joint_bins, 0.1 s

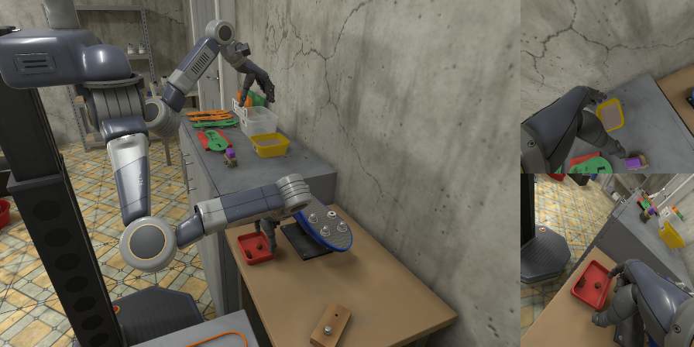R joints 89 49 -81 85 85 -93 -89, 366 -351 66, 1 0 -100, 13 99 0, 53, tips 15 0 124, 15 93 126, 6 43 74, -10 41 66, -21 39 59. L joints -64 76 41 82 -62 -97 -1, 521 -50 363, 0 0 -100, -100 0 0, 96, tips 15 12 123, 21 -106 124, 4 -106 125, -13 -107 122, -28 -104 102. Torso joints 602. Base. Camera 23 -895 608, 46 76 -47, 86 -52 0

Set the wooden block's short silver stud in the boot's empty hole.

127 134 133 113 132 123 115 100 128 132 123 128 124 122 128 128 128 128 128 128 128 128 128 128 128 128 128 128 128 128 255 128 128 128 128 128 128 128 128 128 128 128 128 128 128 128 128 128 128 128
